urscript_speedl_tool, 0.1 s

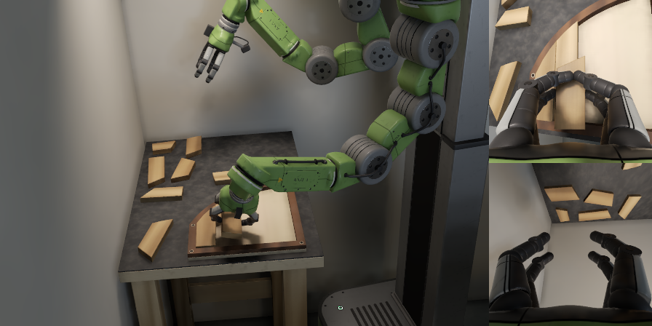R -162 630 1717, -52 85 -1, 2 0 -100, 60, tips 18 -38 147, 18 38 147, -18 38 147, -18 -38 147. L -85 844 1253, -22 78 58, 97 24 4, 0, tips 18 11 140, 18 -3 138, -18 -29 146, -18 30 146. Base. Camera 910, -3 49 87, 100 6 0

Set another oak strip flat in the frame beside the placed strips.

speedl(in_tool([0.000, 0.000, 0.000, 0.00, 0.00, 0.00]), a=5) # right
rq_move(132) # right
set_thumb([0.000, 0.000, 0.000]) # right
set_index([0.000, 0.000, 0.000]) # right
set_middle([0.000, 0.000, 0.000]) # right
set_ring([0.000, 0.000, 0.000]) # right
speedl(in_tool([-0.010, 0.007, 0.010, 0.03, 0.00, 0.02]), a=5) # left
rq_move(193) # left
set_thumb([0.000, 0.031, 0.009]) # left
set_index([0.000, -0.049, 0.013]) # left
set_middle([0.000, -0.057, 0.021]) # left
set_ring([0.000, 0.056, 0.021]) # left
set_base([0.000, 0.000, 0.00])
